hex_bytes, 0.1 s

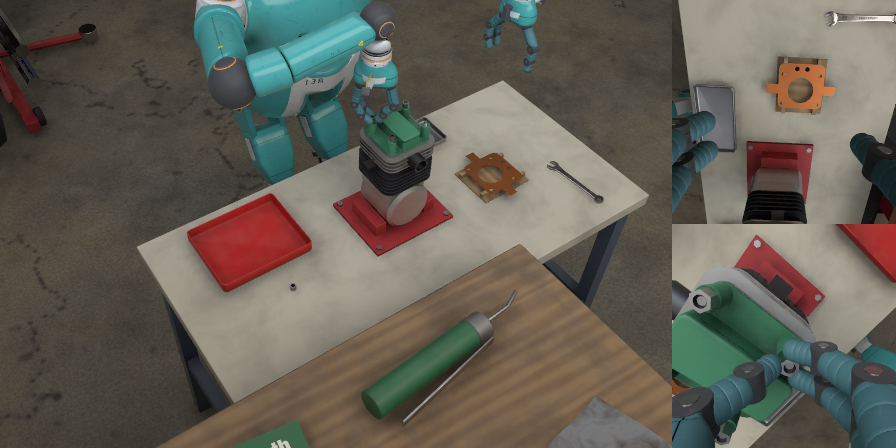R 75 1076 1256, 0 100 0, -97 0 25, 1, tips 0 -10 145, 12 7 146, -12 10 146. L 381 1036 1419, 0 100 -1, 55 0 -83, 95, tips 0 56 145, 12 -56 147, -12 -56 147. Base. Camera 1374, 0 75 66, 100 1 0

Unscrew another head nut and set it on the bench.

800800800800800893E078007E980B800800800800800800800800800800800800400800800800800800800800800800800800800
